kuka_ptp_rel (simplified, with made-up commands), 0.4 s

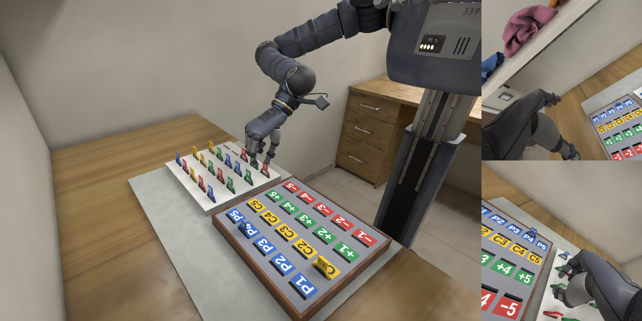R joints 53 49 -72 117 24 -80 78, 532 -195 973, 8 0 -100, 98 -18 8, 9, tips 15 30 124, 15 64 125, 6 43 74, -10 40 66, -21 39 60. L joints 102 25 -66 90 67 -102 58, 580 82 1328, 0 0 -100, -100 0 0, 96, tips 15 12 123, 21 -106 124, 4 -106 125, -13 -107 122, -28 -104 102. Torso joints 799. Base. Camera 917 211 1325, -52 -67 -53, -78 63 -3

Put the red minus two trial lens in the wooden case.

R: PTP_REL {A1 -3.21, A2 17.10, A3 0.73, A4 5.44, A5 3.31, A6 11.68, A7 -1.95}
R: GRIP(8.3)
